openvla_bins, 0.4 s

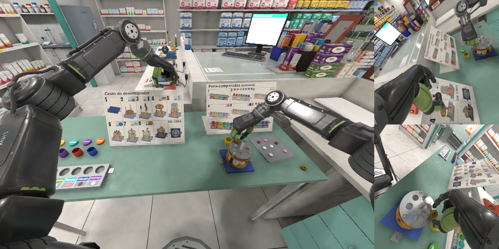R 243 70 594, 0 75 66, -100 5 -5, 14, tips 7 27 124, 23 67 125, 7 45 70, -10 42 62, -21 41 56. L -89 -164 548, 1 76 65, -87 32 -37, 16, tips 17 -25 107, 17 -69 108, 7 -44 74, -10 -41 66, -21 -39 60. Base. Camera 557, 0 -76 -66

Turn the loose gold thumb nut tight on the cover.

128 128 128 128 128 128 0 132 137 127 125 119 127 128 128 128 128 128 128 128 128 128 128 128 128 128 128 128 44 128 128 128 128 128 128 128 128 128 128 128 128 128 128 128 128 128 128
